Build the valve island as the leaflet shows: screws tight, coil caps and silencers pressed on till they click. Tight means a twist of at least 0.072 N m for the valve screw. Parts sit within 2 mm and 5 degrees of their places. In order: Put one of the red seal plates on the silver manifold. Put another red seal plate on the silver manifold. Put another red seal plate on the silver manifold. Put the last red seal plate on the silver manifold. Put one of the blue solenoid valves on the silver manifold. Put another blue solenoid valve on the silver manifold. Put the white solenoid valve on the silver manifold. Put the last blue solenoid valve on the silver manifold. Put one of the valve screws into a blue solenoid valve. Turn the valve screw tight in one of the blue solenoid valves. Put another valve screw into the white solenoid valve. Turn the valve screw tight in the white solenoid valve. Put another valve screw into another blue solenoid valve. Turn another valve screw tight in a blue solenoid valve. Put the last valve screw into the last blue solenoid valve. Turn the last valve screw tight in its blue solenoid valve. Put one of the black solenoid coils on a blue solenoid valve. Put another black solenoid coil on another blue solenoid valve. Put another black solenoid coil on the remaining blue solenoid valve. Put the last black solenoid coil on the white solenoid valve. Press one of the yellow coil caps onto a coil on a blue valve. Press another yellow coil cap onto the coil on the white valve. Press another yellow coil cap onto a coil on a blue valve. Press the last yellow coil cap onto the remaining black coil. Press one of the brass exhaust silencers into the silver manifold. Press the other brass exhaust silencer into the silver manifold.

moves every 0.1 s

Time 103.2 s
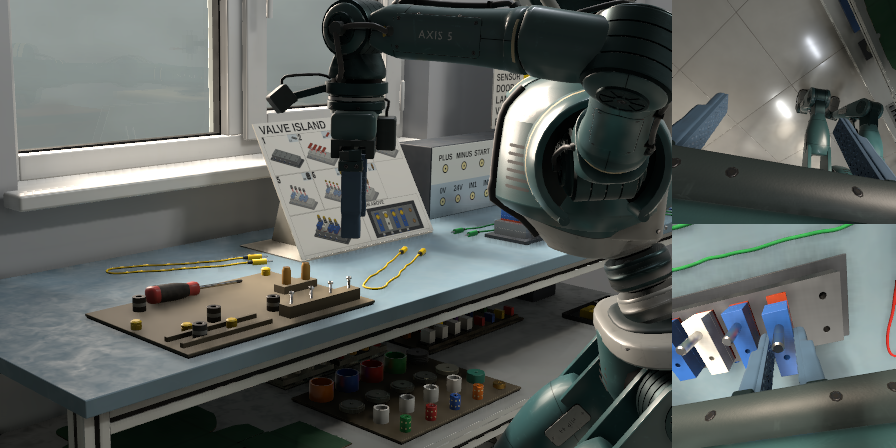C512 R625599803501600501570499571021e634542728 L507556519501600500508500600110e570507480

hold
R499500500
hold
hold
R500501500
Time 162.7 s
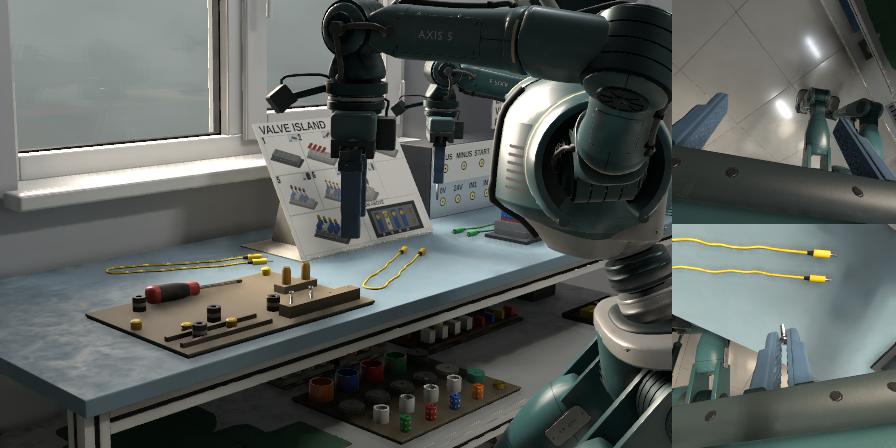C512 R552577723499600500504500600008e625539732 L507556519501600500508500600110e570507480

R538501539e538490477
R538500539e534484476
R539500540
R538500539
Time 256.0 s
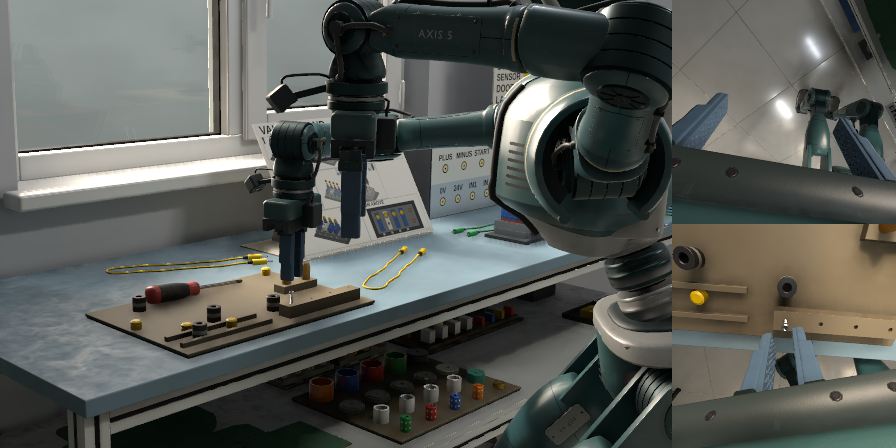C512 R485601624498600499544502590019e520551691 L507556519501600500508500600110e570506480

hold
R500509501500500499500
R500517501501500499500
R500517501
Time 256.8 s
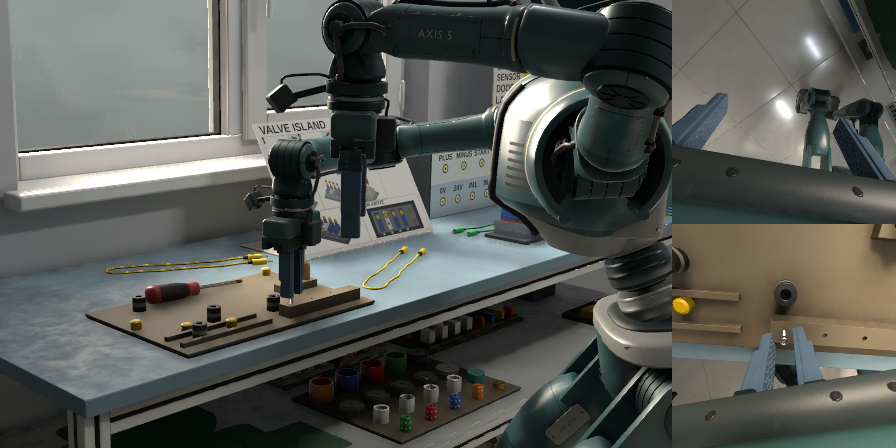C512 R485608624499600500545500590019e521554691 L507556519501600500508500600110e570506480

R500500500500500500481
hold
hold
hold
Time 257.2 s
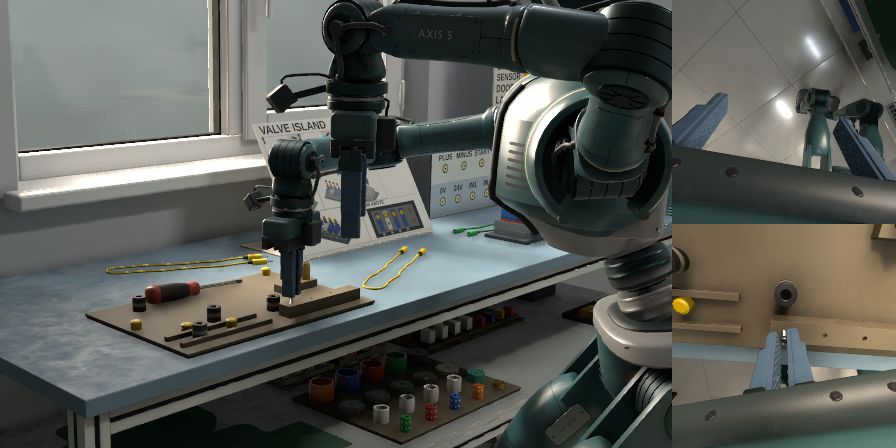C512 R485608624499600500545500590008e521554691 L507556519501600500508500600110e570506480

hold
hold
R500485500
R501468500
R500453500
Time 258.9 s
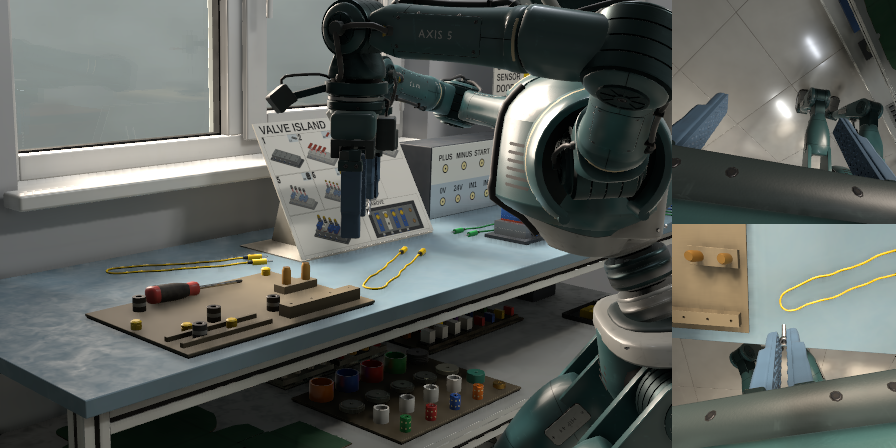C512 R519577678499600500545501589008e566539735 L506556519501600500508500600110e570506480

R536502553500500499500
R537501553
R538500551
R540501551
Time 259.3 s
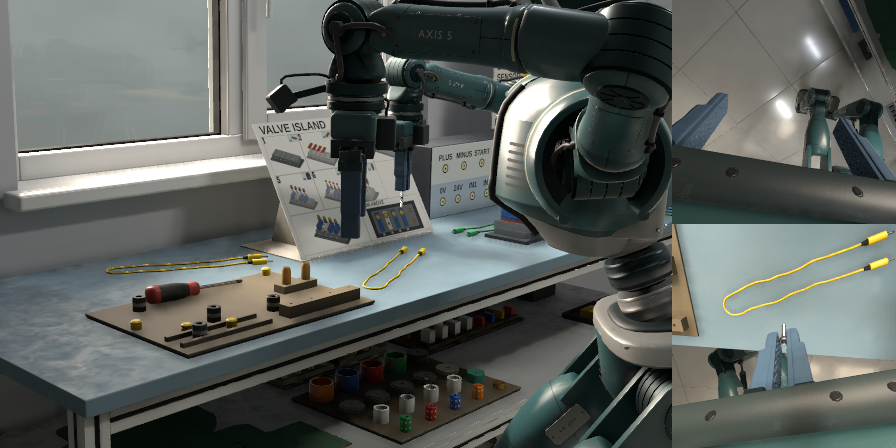C512 R535577702500600500545501589008e598539740 L506556519501600500508500600110e570506480

R540501550
R541500549e560501482
R542500548
R543501547e550490474
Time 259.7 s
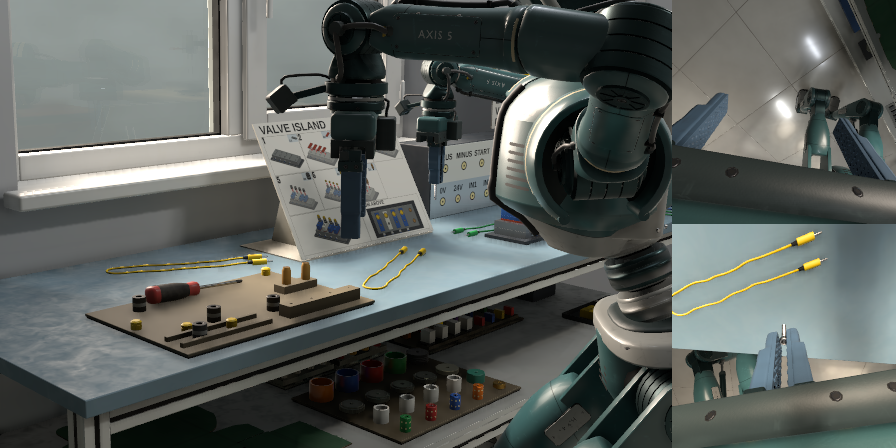C512 R553577724500600500545500589008e626539732 L507556519501600500508500600110e570506480

R544501546e543487473
R544500546
R544500545
R545501545
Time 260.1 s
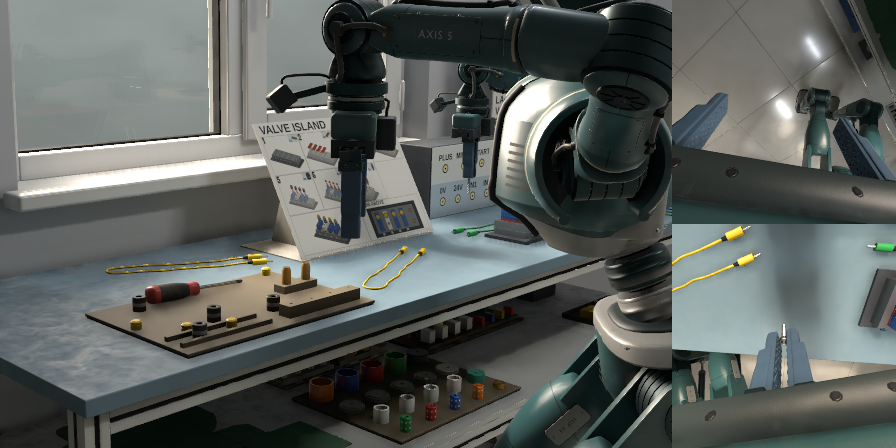C512 R572577744500600500545500589008e642535721 L507556519501600500508500600110e570506480

R545501545
R544501545e510501490
R544501546e505502495
R544501545501500500500e502501498
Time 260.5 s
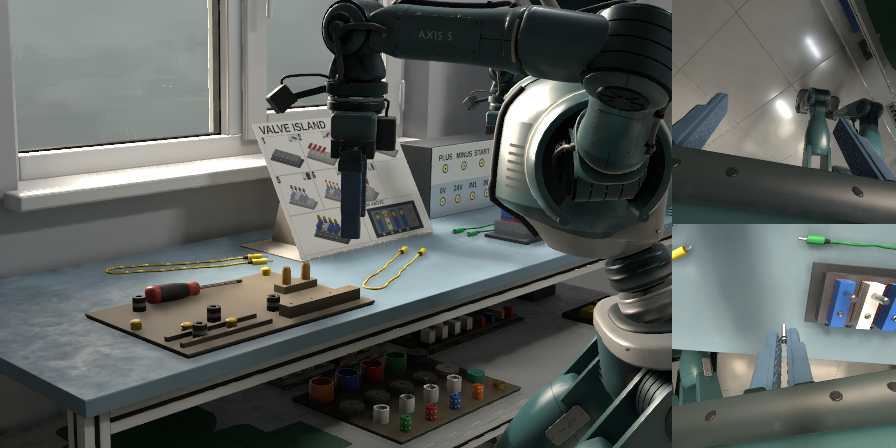C512 R592577765501600500545500589008e648535716 L507556519501600500508500600110e570507480

R544500545e498499502
R543501545e493498507
R542502545e488498512
R543505546e483499516
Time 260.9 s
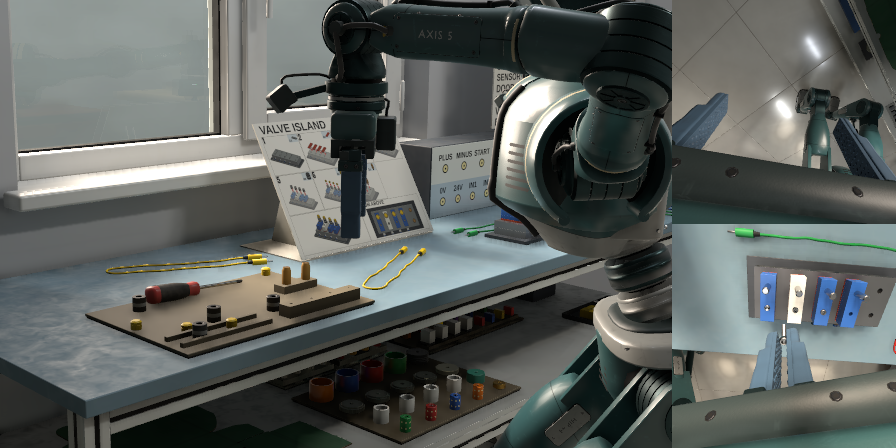C512 R609577782500600500545500589008e645535719 L507556519501600500508500600110e570506480

R541510543e479500518
R531518533e480505517
R520524523
R509523513
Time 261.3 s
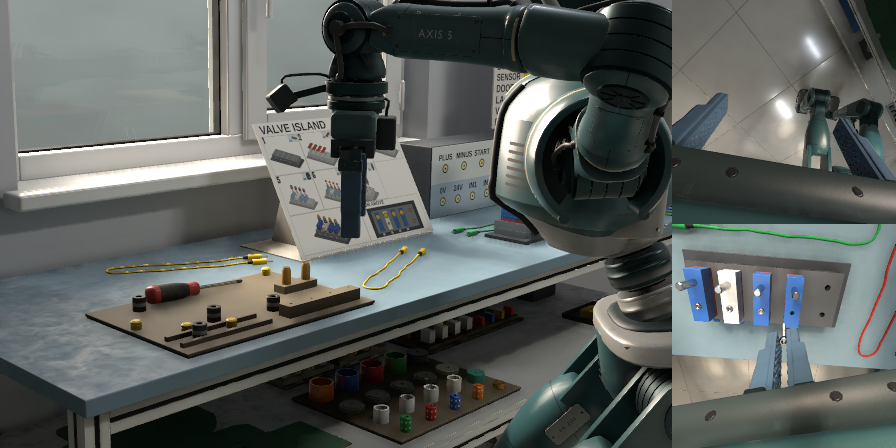C512 R625583799500600500545500589008e637536726 L507556519501600500508500600110e570506480

R501516505
R497508501
R498502500
hold
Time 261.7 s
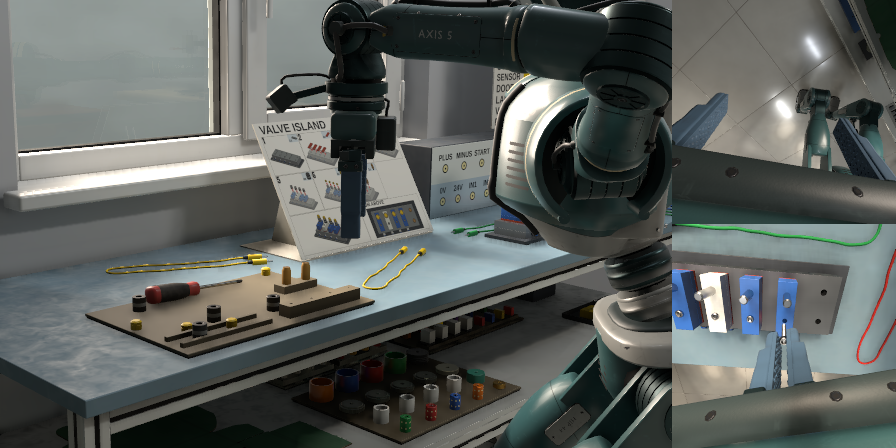C512 R627589801501600500545499589008e636538726 L507556519501600500508500600110e570506480

hold
R499501500
R499504501501500500500
R499505501
R500505501
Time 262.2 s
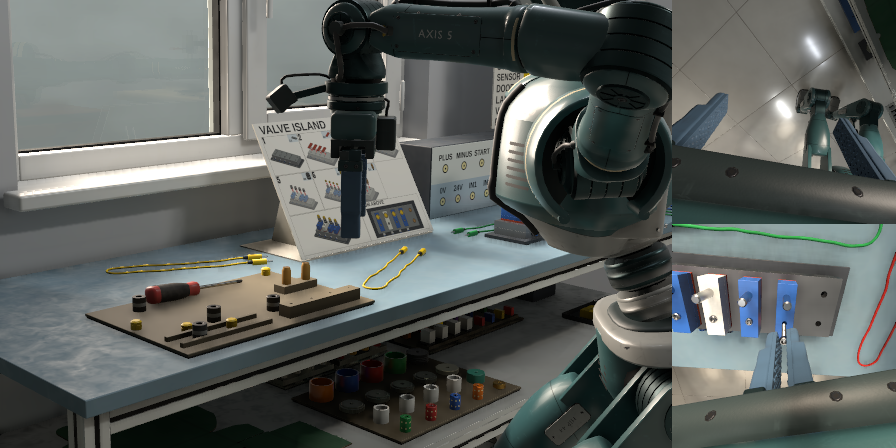C512 R627590801501600501545499589008e636539726 L507556519501600500508500600110e570506480

R500505501500499500500
R500506500
R500506500
R500505500
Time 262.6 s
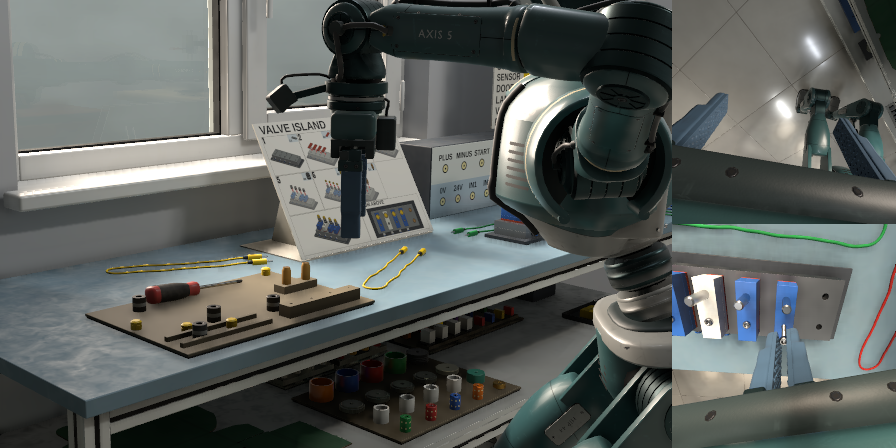C512 R627593801501600501544499590008e636540726 L507556519501600500508500600110e570506480

R499505500
R500505500
R500505500
R500505500
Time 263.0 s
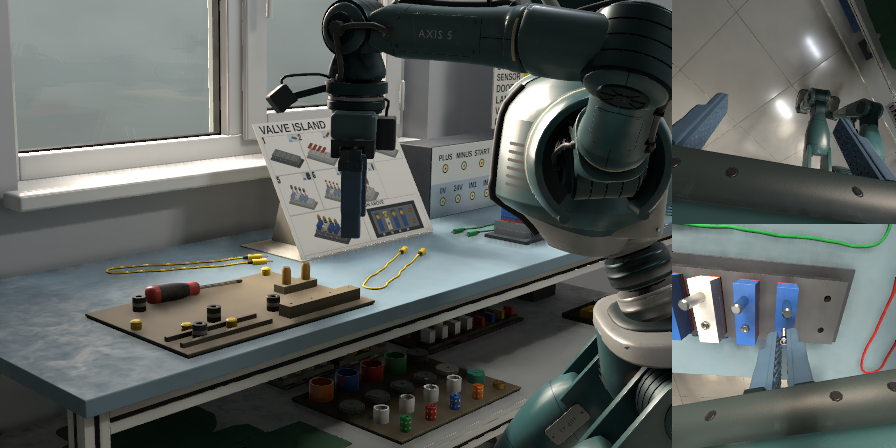C512 R626595801501600501544499590008e636541726 L507556519501600500508500600110e570506480

R500505500
R500505500
R500505500
R500506500
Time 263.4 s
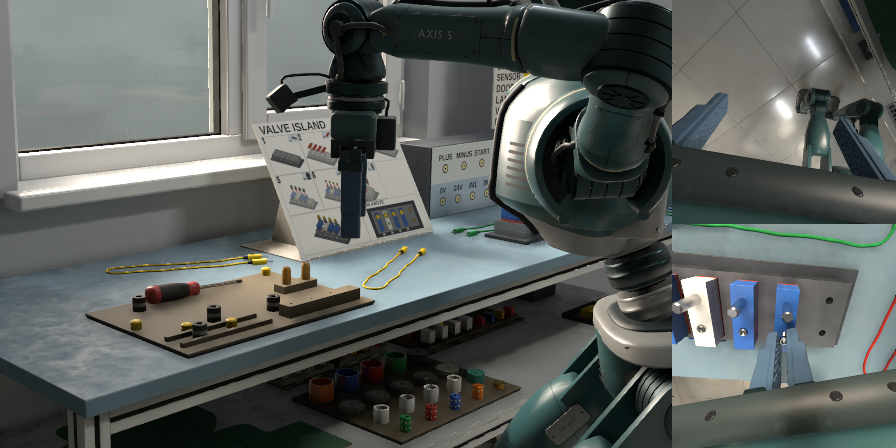C512 R627597801501600501544499590008e636541726 L507556519501600500508500600110e570506480

R500506500
R500505500
R500504500
hold
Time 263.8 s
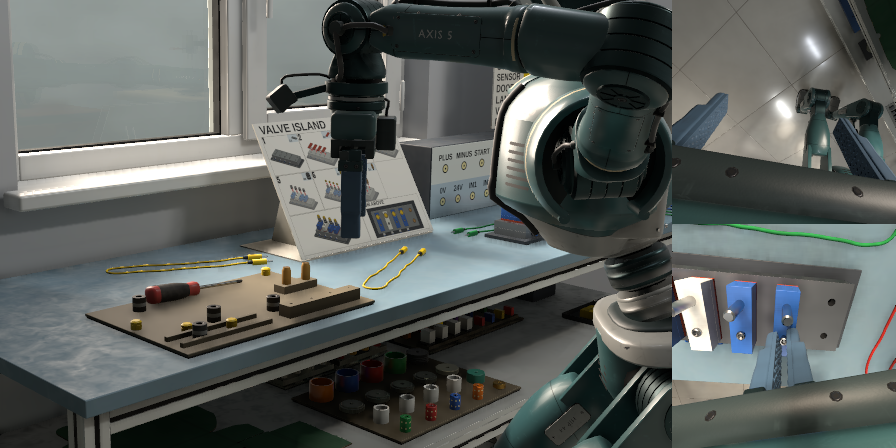C512 R627599801501600501544499590008e636542726 L507556519501600500508500600110e570506480

R500500500
hold
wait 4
R499500500500525500500
R499500500500549500500
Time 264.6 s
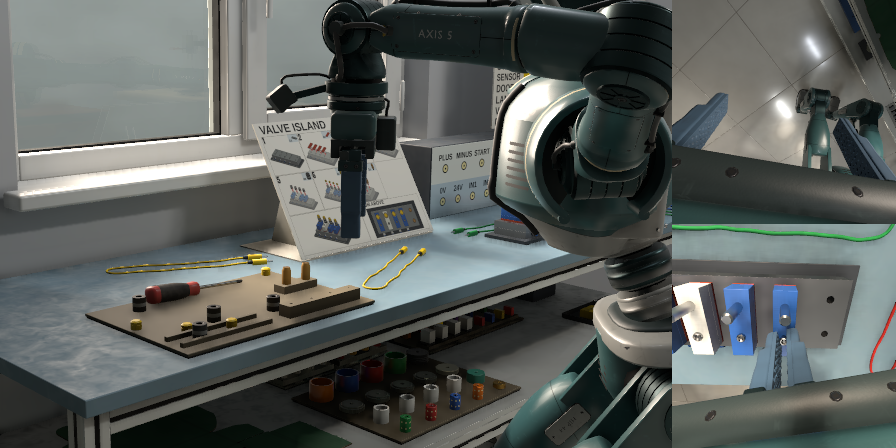C512 R627599801501600501558499582008e636542726 L507556519501600500508500600110e570506480

R499500500500556500500e500500499
R499500500500557500500
R499500500501558500500
R499500500501557500500e501502499
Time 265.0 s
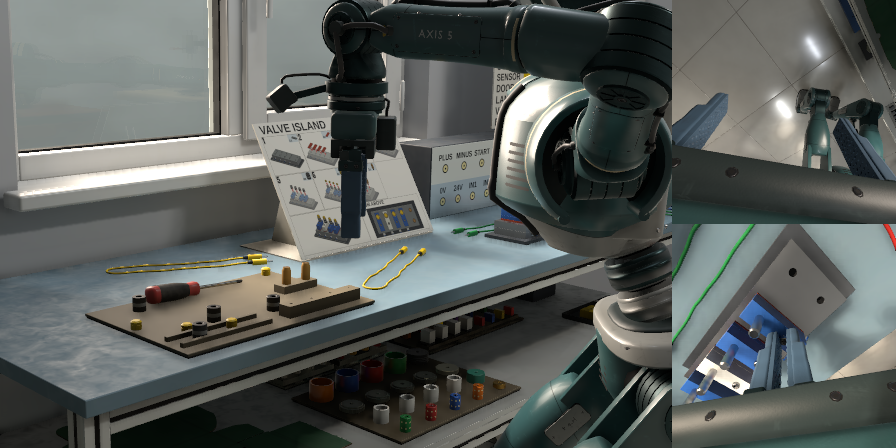C512 R627599801502600501600498508008e636541726 L507556519501600500508500600110e570506480

R499500500500558501500
R499500500500557501500
R499500500500557501500e500500499
R499500500501558501500
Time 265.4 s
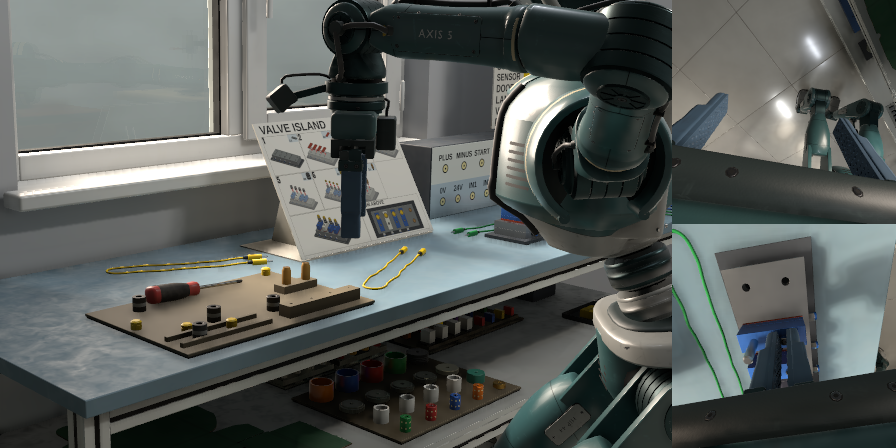C512 R627599801501600501570500428008e636542726 L507556519501600500508500600110e570506480

R499500500501558501500e501501501
R499500500500557501500
R499500500500558501500e499503501
R499500500500557501500
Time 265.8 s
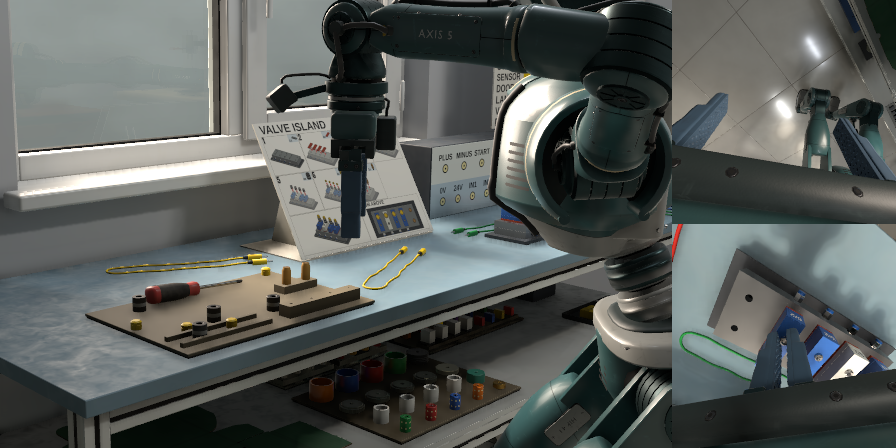C512 R627599801502600501488501401008e636542726 L507556519501600500508500600110e570506480

R499500500500558501500
R499500500500553500500
R499499500500533500500
Re500503500
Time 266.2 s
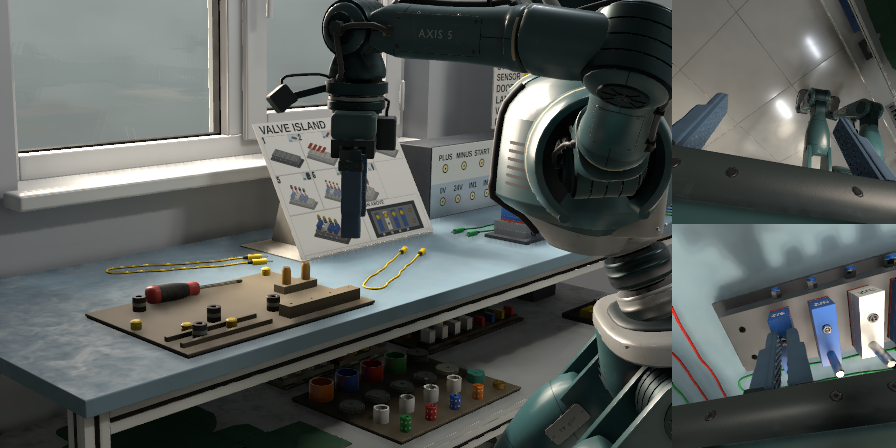C512 R627599801502600501426502433008e636541726 L507556519501600500508500600110e570506480

R499499500501502500500
hold
R499499500500499501500
hold
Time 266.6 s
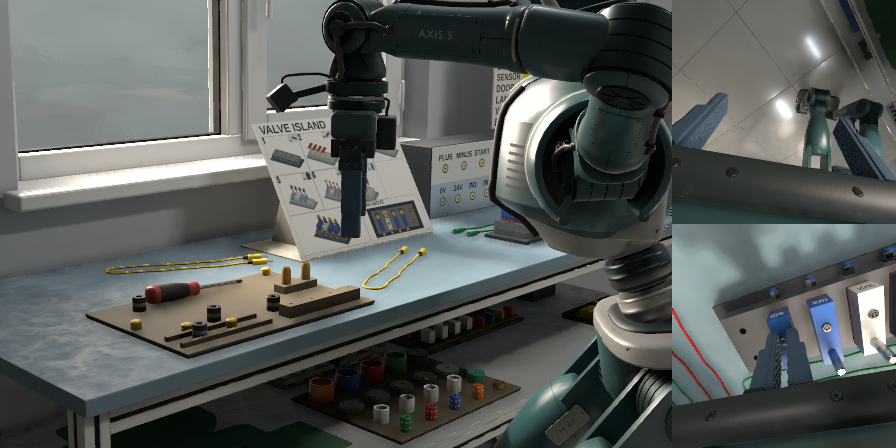C512 R627599801501600501424502435008e636542726 L507556519501600500508500600110e570507480

hold
R499499500500476500510
R499499500499451500509
R501500500499443499500
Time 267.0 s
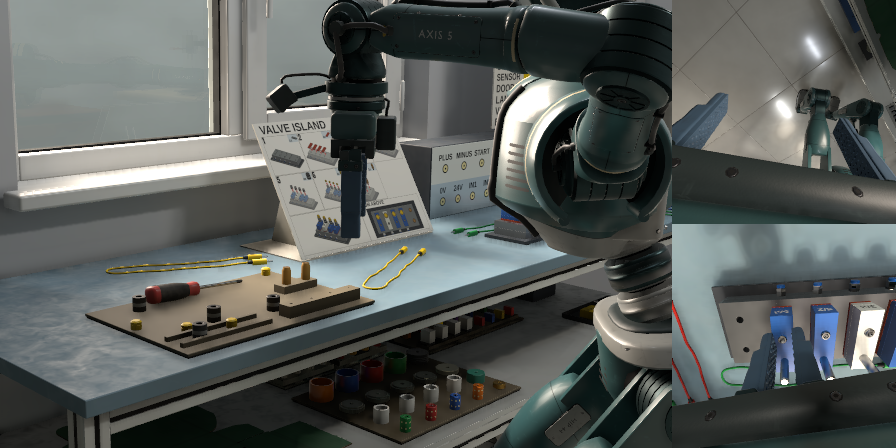C512 R626599801501600501453501412017e636542726 L506556519501600500508500600110e570507480

R501501500500443499500e500502500
R501500500500444500500
R500500500500443500500
R500500500500442500500
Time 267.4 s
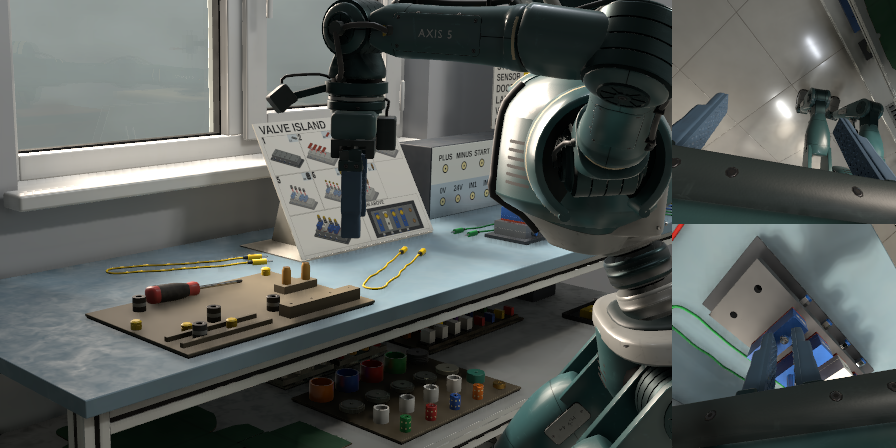C512 R626599801501600501537501407017e636542726 L507556519501600500508500600110e570506480

R500500500499442500500e499501500
R501500500500444499500
R500500500500444499500
R500499500499444500500e500501500 Le499499500
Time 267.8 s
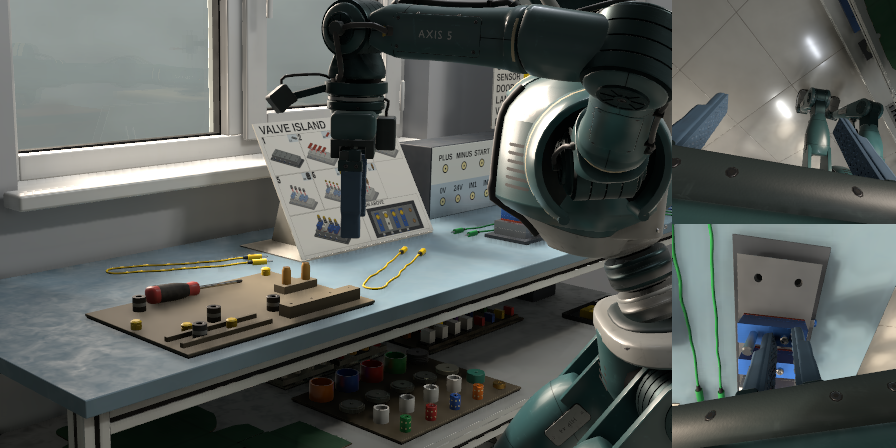C512 R627599801502600501595499469017e636541726 L507556519501600500508500600110e570506480

R500500500499443500500
R500500500500443500500
R500500500500443500500
R500500500500443500500e500502501
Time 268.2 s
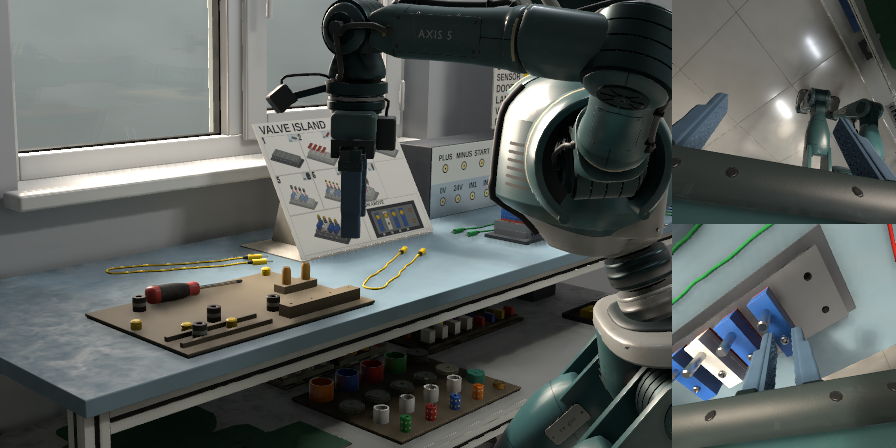C512 R626599801502600501590498544017e636541726 L507556519501600500508500600110e570506480

R500500500500443500500
R500500500499444500500
R500500500499444499500e498501501
R500500500500444500500
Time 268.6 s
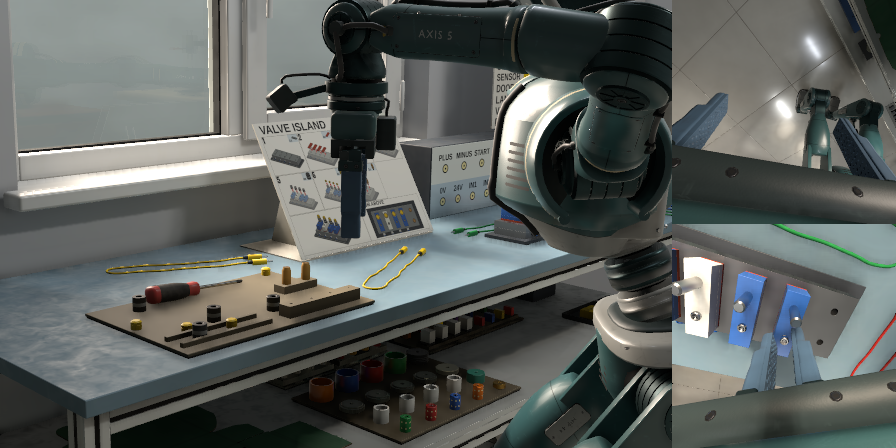C512 R626599801502600501514499599017e636542726 L506556519501600500508500600110e570506480

R501500500500443500500
R500500500500443500500
R499500500499443500500e499502499
R500500500499443499500
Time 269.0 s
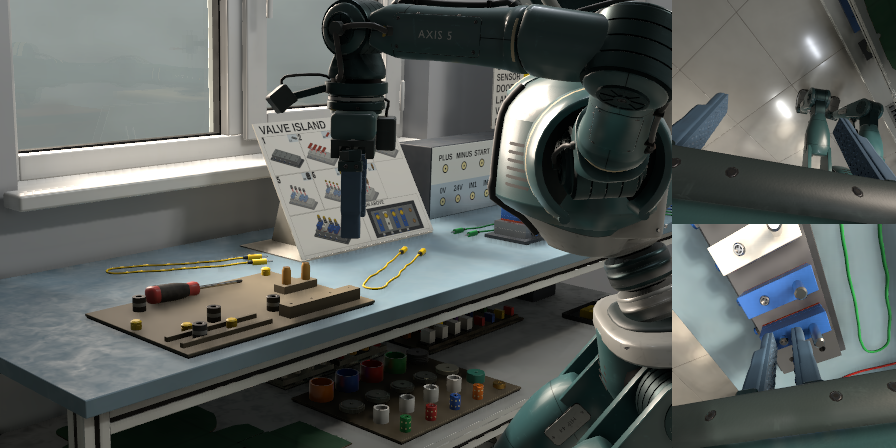C512 R626599801501600501442500581017e636542726 L507556519501600500508500600110e570507480

R500500500500450500483
R500500500500491500500
R501500500500535500500e500501499
R500500500500554500500
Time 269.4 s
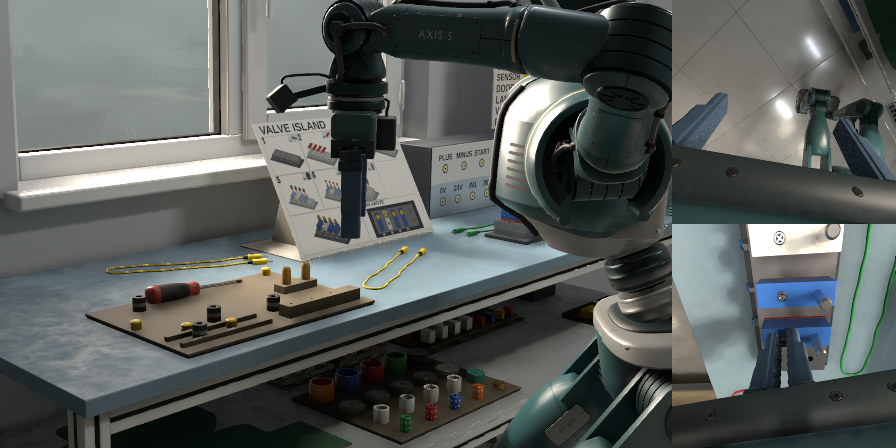C512 R627599801501600501423501563008e636542726 L507556519501600500508500600110e570507480

R500500500500557500500
R500500500501556500500e500502500 Le500500499
R500500500501557500500
R500500500501557500500
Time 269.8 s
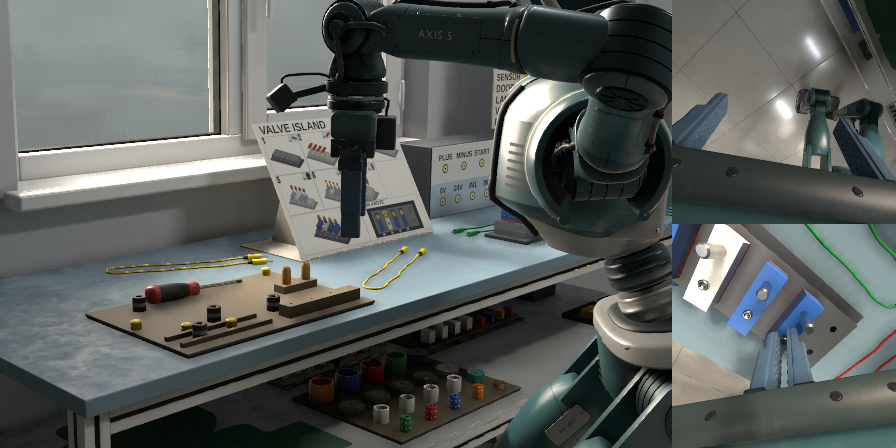C512 R627599801502600501499499600008e636542726 L507556519501600500508500600110e570507480

R500500500501557500500e500500501
R500500500500557501500
R500500499500557501500
R500500499501556500500e502503499
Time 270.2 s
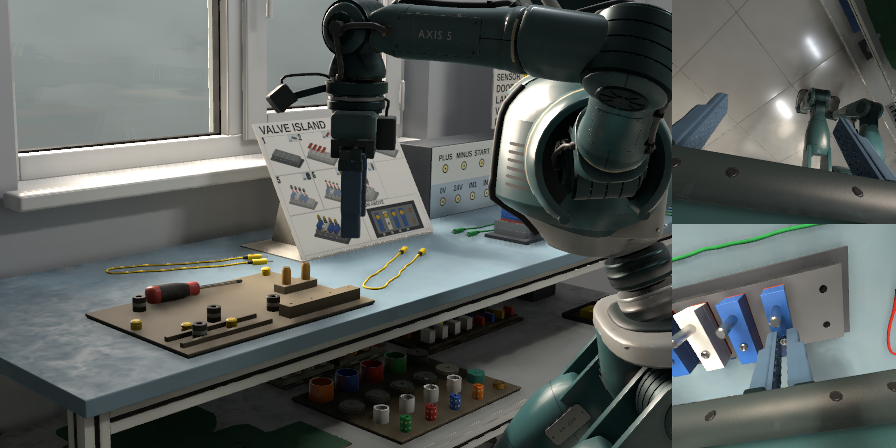C512 R627599801501600501577499564008e636541726 L507556519501600500508500600110e570507480

R500500499500556500500
R500500499500557500500
R500500499500557500500
R499500499500557500500e500502499
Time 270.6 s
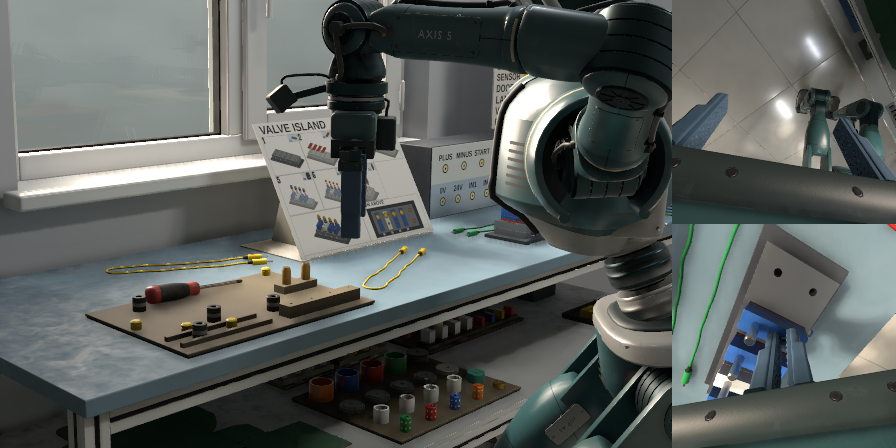C512 R627599801502600501599499483008e636542726 L507556519501600500508500600110e570507479

R499500499500557500500
R499500499500556501500
R499500499500556501500
R499500499500557501500e500502500
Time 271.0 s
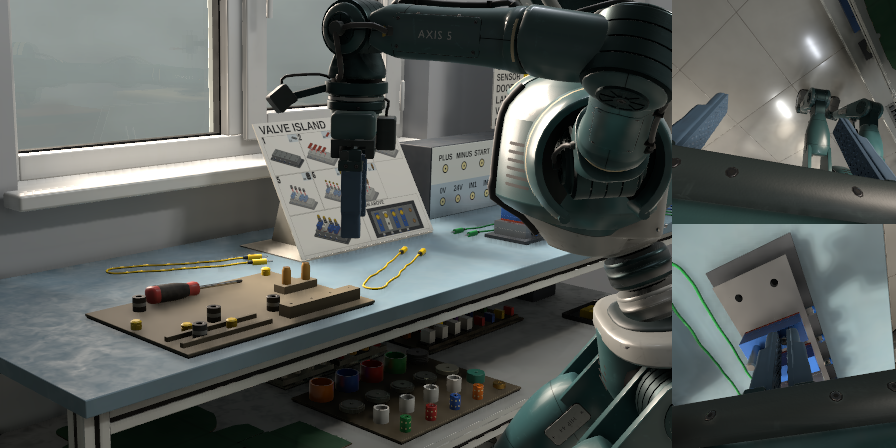C512 R627599801502600501560500420008e636542726 L507556519501600500508500600110e570507480

R499500499500557500500
R499500499500557500500
R499500500501557501500e501500500
R499500500501557501500
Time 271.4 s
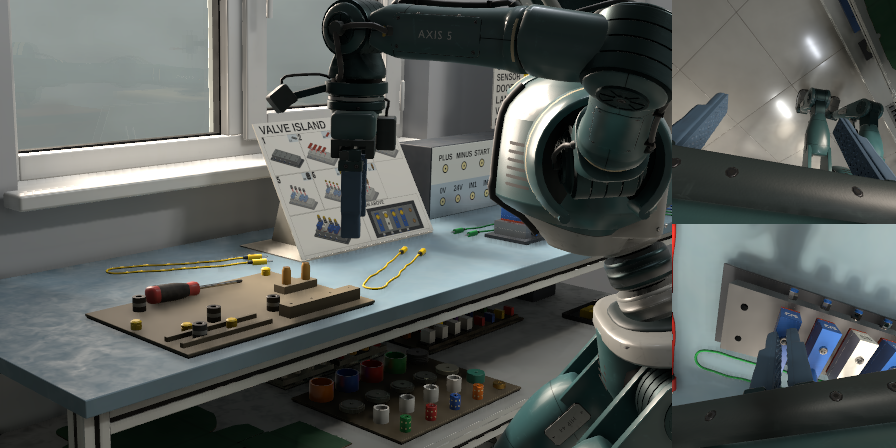C512 R627599801502600501466501406008e636542726 L507556519501600500508500600110e570507480

R499500500500553500500e499501500
R499500500500532500500
hold
hold
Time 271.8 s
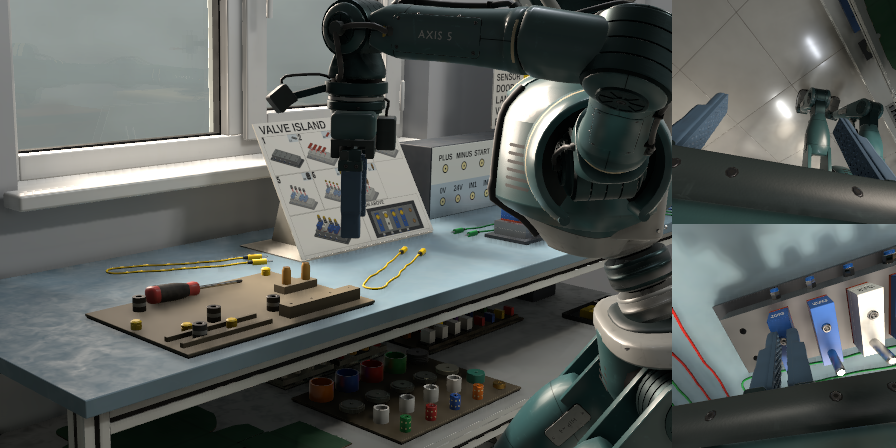C512 R627599801502600501425502434008e636542726 L507556519501600500508500600110e570507480

R499500500500500500500
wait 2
R499500500500476500510
R499500500500451500509
R500500500500443500500e500502500 Le500500499
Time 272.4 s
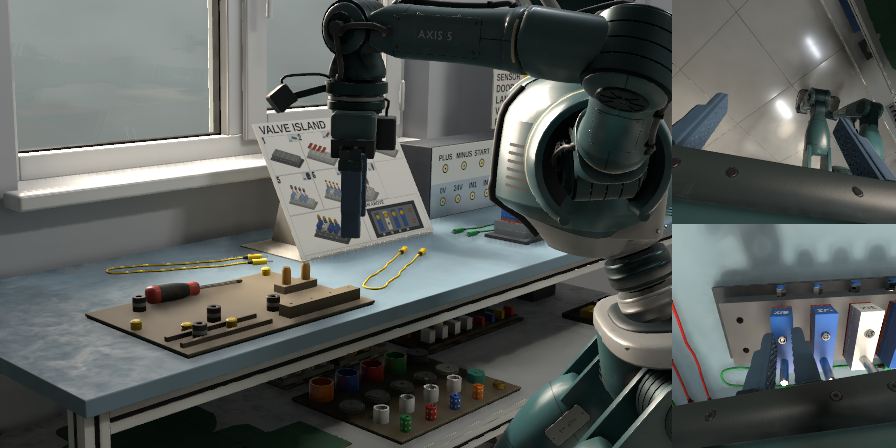C512 R626599801502600501453502412017e636542726 L506556519501600500508500600110e570507480

R501500500499443500500
R501500500499444500500
R500500500500444500500e500501501
R500500500500443500500
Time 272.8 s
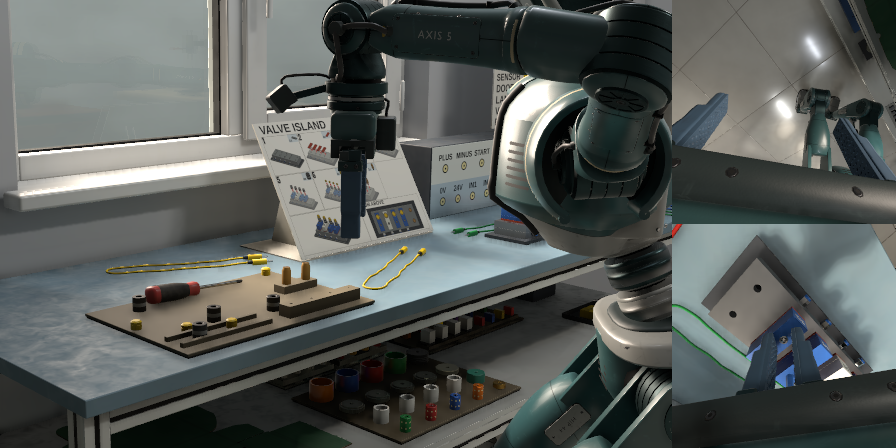C512 R626599801501600501527500404017e636542726 L507556519501600500508500600110e570507479

R500500500500443500500
R500500500500443499500
R500500500500443499500e501501498
R501500500500443500500
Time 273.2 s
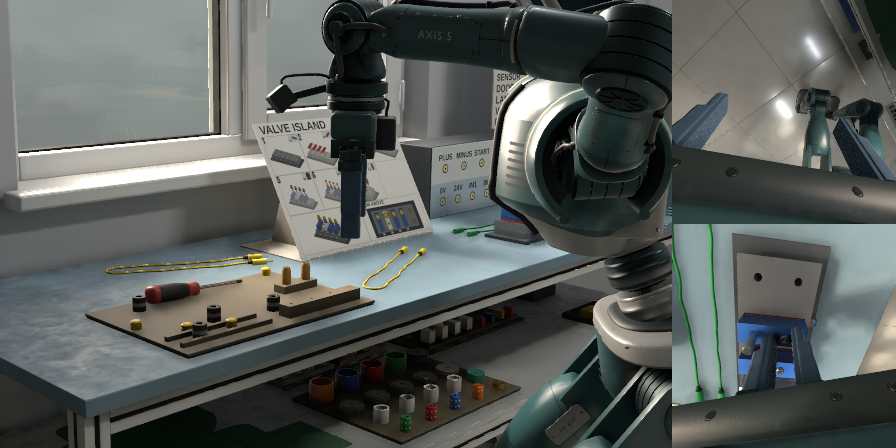C512 R626599801502600501595498469017e636542726 L507556519501600500508500600110e570507479

R501500500499443500500
R500500500499444500500e499502499
R499500500500444500500
R500500500500443500500
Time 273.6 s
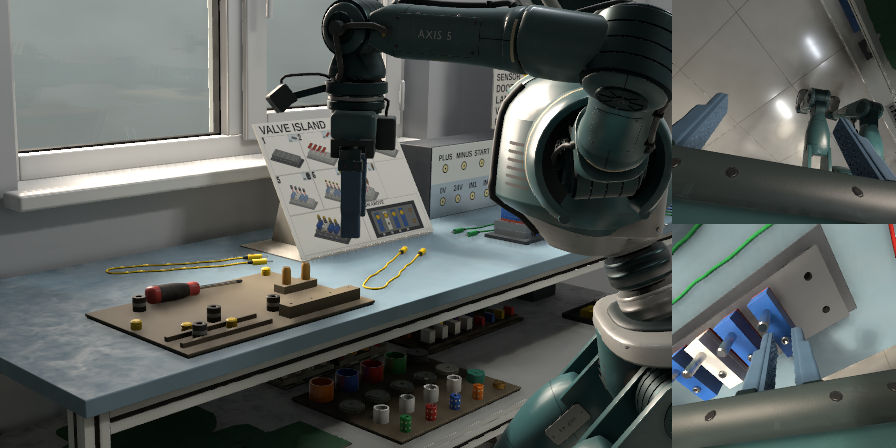C512 R626599801501600501585498553017e636542726 L506556519501600500508500600110e570507479

R501500500500443500500
R500500500499442500500e498502502
R500500500499443499500
R499500500500443500500
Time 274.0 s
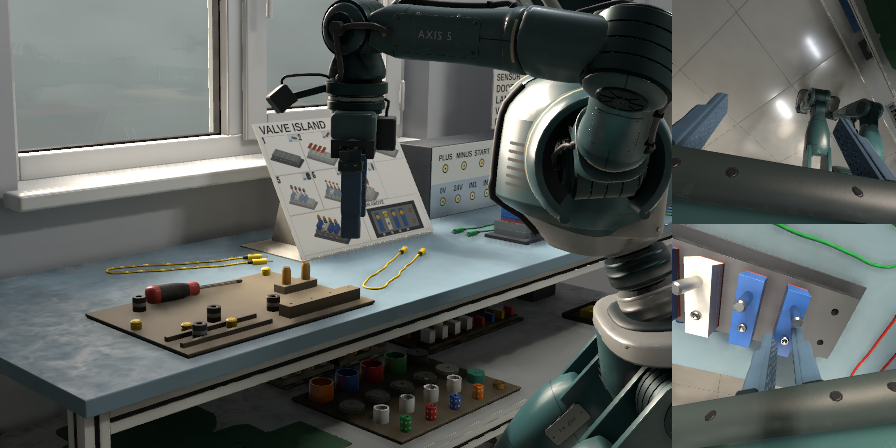C512 R626599801502600501514499599017e636542726 L507556519501600500508500600110e570507479

R500500500500444500500
R501500500500444500500e500503501
R500500500499443500500
R500500500499443500500
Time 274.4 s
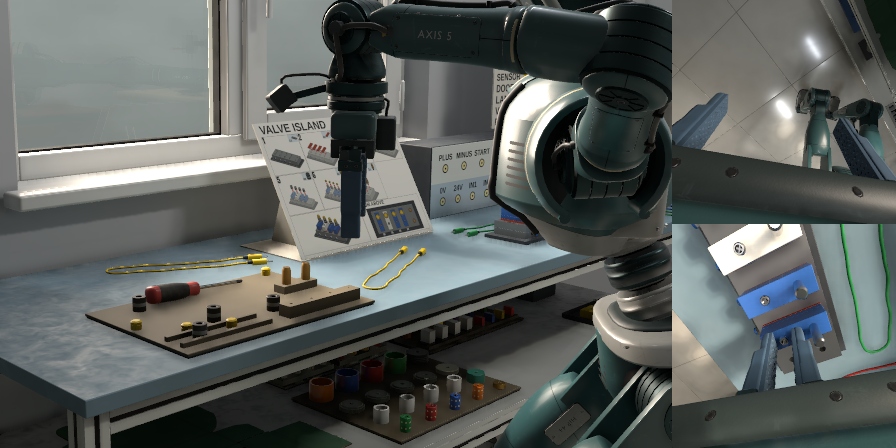C512 R627599801501600501433500574017e636542726 L507556519501600500508500600110e570507479

R500500500500451500483
R500500500500492500500
R500500500500535500500e500501500
R500500500500554500500
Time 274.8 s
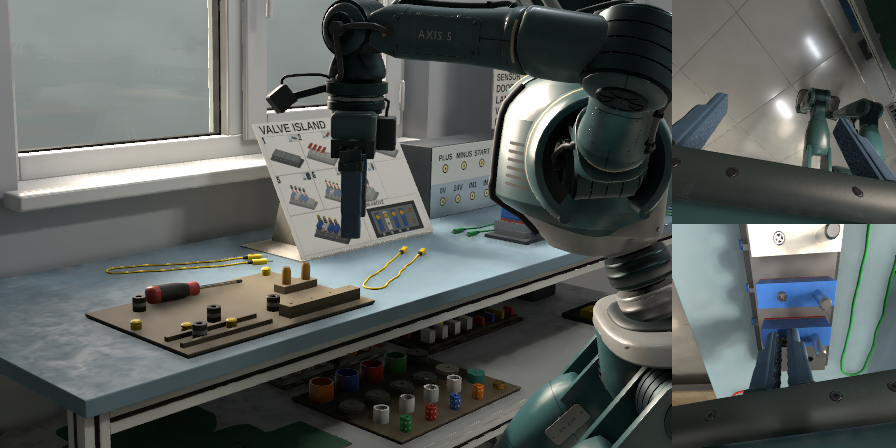C512 R627599801501600501423500563008e636542726 L507557519501600500508500600110e570507479

R500500500500557500500e499502501
R500500500501556500500
R500500500501557500500
R500500500500557500500e499500500
